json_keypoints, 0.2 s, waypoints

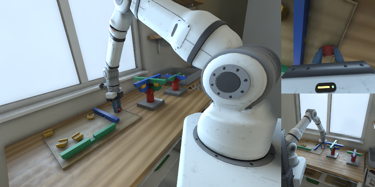R 562 -284 25, 1 0 -100, -1 -100 0, 33. Base. Camera 150 319 371, 36 -87 -35, -93 -35 -11
{"arm": {"points": [560.9, -283.8, 144.7, 562.2, -257.7, 24.6, 561.6, -310.9, 24.8]}, "base": [0.0, 0.0, 0.000]}

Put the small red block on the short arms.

{"arm": {"points": [560.2, -284.4, 159.4, 561.5, -275.0, 39.4, 561.2, -295.0, 39.5]}}
